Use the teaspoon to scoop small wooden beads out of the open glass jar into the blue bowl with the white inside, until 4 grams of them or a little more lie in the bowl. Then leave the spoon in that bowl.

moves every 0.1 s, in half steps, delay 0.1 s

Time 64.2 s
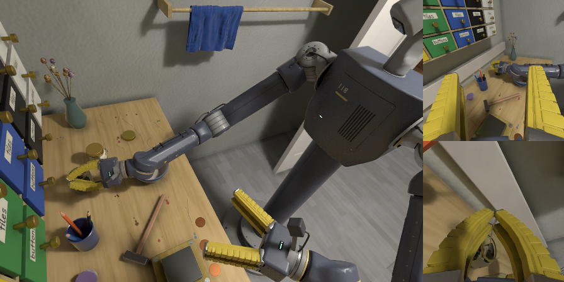C547 R405672347405511470473424559000e525658422 L519613298412507547547504588110e643655257

R501500496504500503500
R504500491509498504500
R507500483519498507500
R510500477527500511500
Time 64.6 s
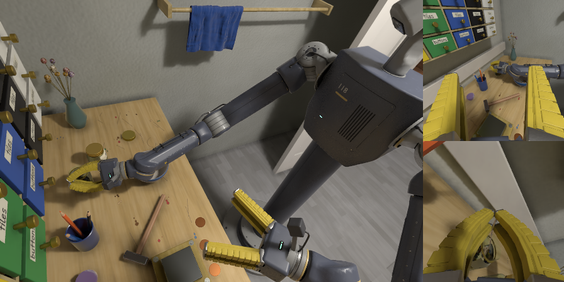C547 R406672346405511470474421555000e525658422 L519613298412507547547504588110e643655257

R513500472530500513500
R513500470532498514500
R513504472534498514500
R511508473536498515500
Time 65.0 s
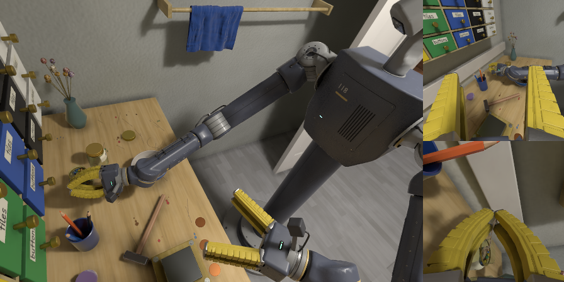C547 R408672341405508471482409536000e526657418 L519613298412507547547504588110e643655257

R510510475536500515500
R510510479536500515500
R509510481536498515500
R509512485536498515500
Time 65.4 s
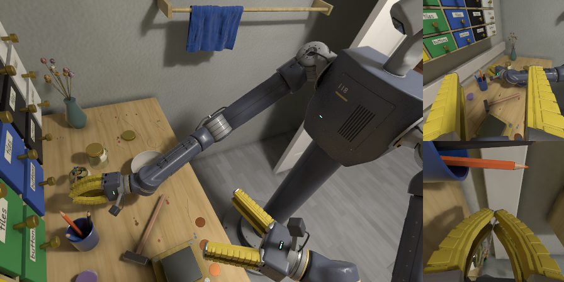C547 R410674336404505473492401512000e526656413 L519613298412507547547504588110e643655257

R506514491536498513500
R506516491532498512500
R503512496525500510500
R500508498515500507500
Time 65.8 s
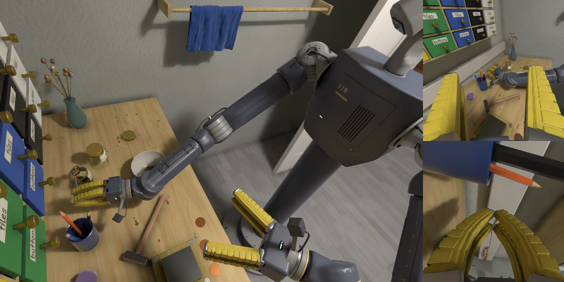C547 R412677334404503472501401488000e527655411 L519613298412507547547504588110e643655257

R500504498508500503500
Re493494503
R500500500
hold
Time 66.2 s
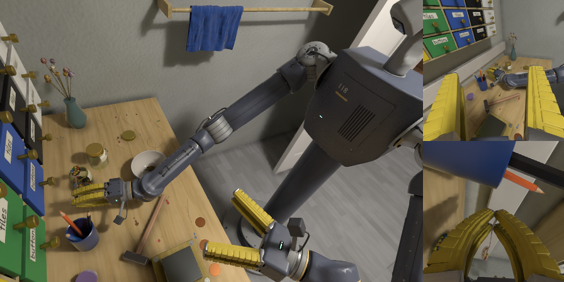C547 R412678333404501472503402483000e526654410 L519613298412507547547504588110e643655257

hold
hold
hold
R500500500502500500500
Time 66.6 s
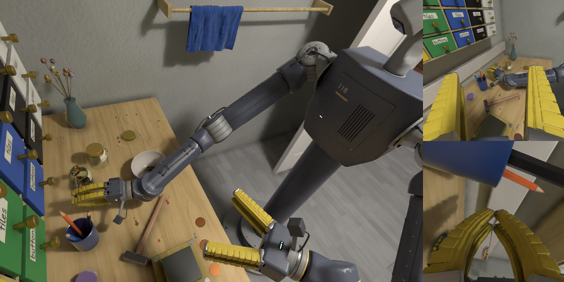C547 R412678334404502472503402483000e526654410 L519613298412507547547504588110e643655257

R502500500504500503500
R504500503505502505500
R509500508507504507500
R518498513509510508500
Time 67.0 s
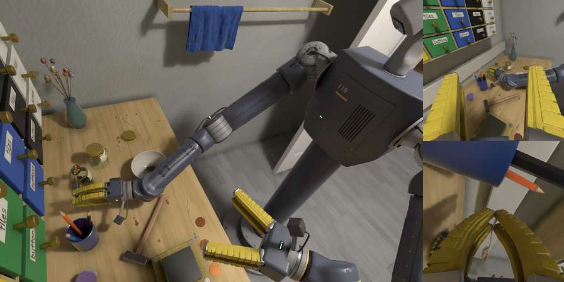C547 R412678334404500473505402480000e526654410 L519613298412507547547504588110e643655257

R527498519509514506500
R536496525505520505500
R541496530501524504500
R549496533498526502500
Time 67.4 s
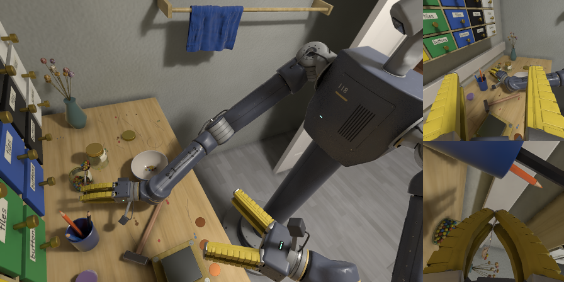C547 R418677338401498484506403475000e529659413 L519613298412507547547504588110e643655257

R555496532496528499500
R561498533494528499500
R565500532490528498500
R569502533488528498500e542532493
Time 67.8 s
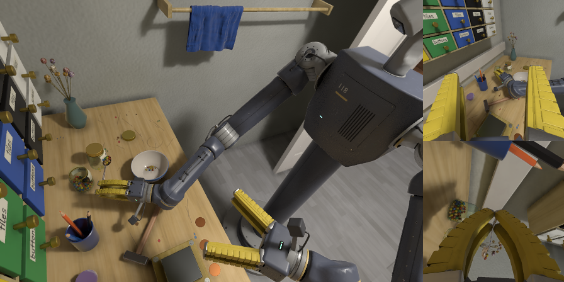C547 R429677345400499502501403477000e537667414 L519613298412507547547504588110e643655257

R572504529484528497500e543530489
R570504527480526496500e545528488
R567504524477522494500e547528488
R564504519473518493500e544526492
